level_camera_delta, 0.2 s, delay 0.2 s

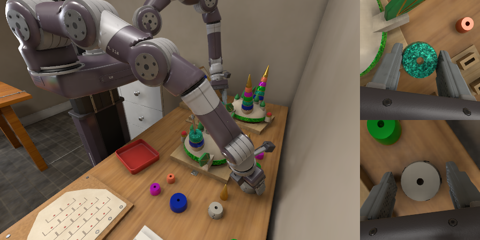R 220 465 367, 41 88 25, 53 0 -85, 68. L 205 389 813, 10 88 -46, -98 0 -21, 47. Base. Camera 1251, -1 51 86, 100 3 0

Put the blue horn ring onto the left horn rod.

R470428492500493500500 L500500500500500500490 B500500500
